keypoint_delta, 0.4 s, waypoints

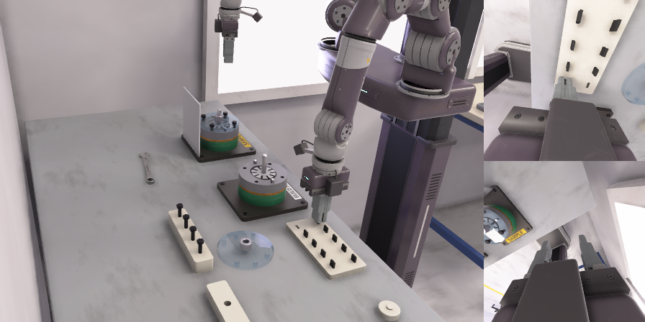R -19 474 1592, 0 100 0, -8 0 100, 56. L 213 642 950, 0 100 0, -91 0 -41, 3. Base. Camera 1527, 3 47 88, 100 -6 0

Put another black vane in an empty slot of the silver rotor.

R500500500501499501499499501 L480450520504500502496500498 B500500500
